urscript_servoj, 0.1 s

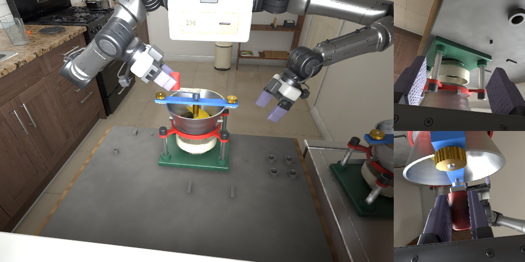R joints 41 37 -37 124 -91 81 151, 408 -81 261, -7 74 -66, -99 -10 0, 24. L joints 75 72 -104 139 66 -46 -2, 338 213 144, 16 -47 -87, 95 31 0, 80. Torso joints 422. Base. Camera 1001 64 549, -79 -9 -61, -12 99 0
servoj([0.7114, 0.6373, -0.6490, 2.1667, -1.5833, 1.4163, 2.6436]) # right
rq_move(189) # right
servoj([1.3153, 1.2496, -1.8072, 2.4206, 1.1595, -0.8013, -0.0270]) # left
rq_move(39) # left
set_torso([0.422])
set_base([0.000, 0.000, 0.0000])

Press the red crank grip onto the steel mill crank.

servoj([0.6912, 0.6403, -0.6405, 2.1678, -1.5824, 1.3960, 2.6302]) # right
rq_move(255) # right
servoj([1.3139, 1.2494, -1.8081, 2.4201, 1.1578, -0.8003, -0.0269]) # left
